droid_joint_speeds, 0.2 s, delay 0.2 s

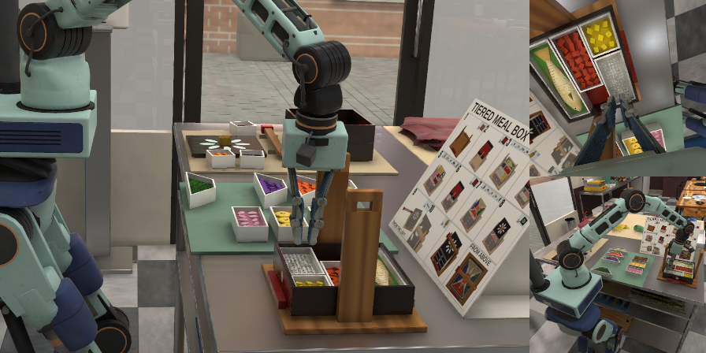R joints 42 53 -6 71 12 62 -139, 463 -402 95, 0 14 -99, -100 6 1, 11. Torso joints 378. Base. Camera 201 -1730 578, 14 95 -28, 99 -13 5

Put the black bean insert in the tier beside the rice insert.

[-0.43, -0.54, -0.09, 0.99, 0.10, -0.56, 0.77, 0.92, 0.000, 0.000, 0.000, 0.00]
